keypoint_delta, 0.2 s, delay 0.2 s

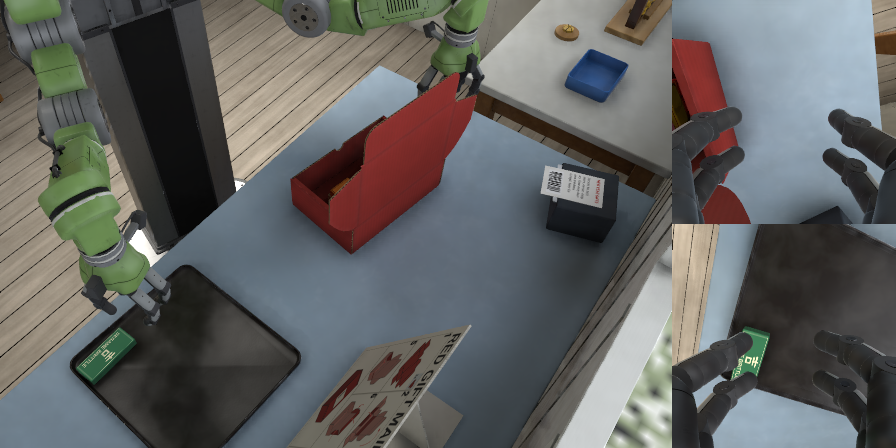R -311 850 480, 1 100 1, 96 -1 -29, 48, tips 18 -32 147, 18 32 147, -18 32 147, -18 -32 147. L 234 849 956, 0 100 0, 82 0 57, 68, tips 19 42 147, 18 -41 147, -18 -42 147, -18 42 147. Base. Camera 976, 1 80 60, 100 -1 0

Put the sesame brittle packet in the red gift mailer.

R435509467505500521493501476t500500500i500500500m500500500r500500500 L499500500505499502497500497t500500500i500500500m500500500r500500500 B500500500
